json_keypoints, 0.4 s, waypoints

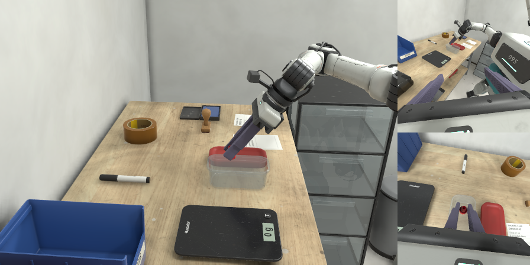R 355 -526 973, 42 -41 -81, -70 -71 0, 24. L 408 59 1158, -31 -82 -49, -94 19 29, 128. Camera 1008 134 1464, -58 -70 -43, -77 64 0
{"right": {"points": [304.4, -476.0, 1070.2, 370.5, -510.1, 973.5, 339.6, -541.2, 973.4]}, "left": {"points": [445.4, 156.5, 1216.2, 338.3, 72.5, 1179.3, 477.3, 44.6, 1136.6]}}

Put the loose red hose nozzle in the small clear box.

{"right": {"points": [305.1, -474.5, 1023.2, 368.7, -511.4, 926.5, 341.7, -538.1, 926.4]}, "left": {"points": [445.4, 156.5, 1216.2, 338.4, 72.4, 1179.3, 477.3, 44.6, 1136.6]}}
